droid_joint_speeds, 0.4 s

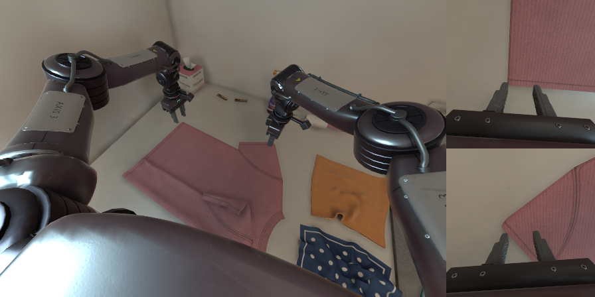R joints 91 -8 -120 37 -72 24 61, 613 -17 71, 0 0 -100, -98 22 0, 42. L joints 92 41 -113 50 -73 15 -2, 597 416 72, 1 0 -100, -98 22 -1, 42. Torso joints 707. Base. Head 20 54. Camera 126 27 628, 54 20 -82, 34 -94 0

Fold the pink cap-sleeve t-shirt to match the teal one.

[-0.19, -0.20, -0.20, -0.40, 0.09, 0.15, -0.10, 0.62, -0.15, -0.07, -0.01, -0.15, 0.10, 0.04, -0.05, 0.61, 0.000, 0.000, 0.000, 0.000, 0.00, 0.00]
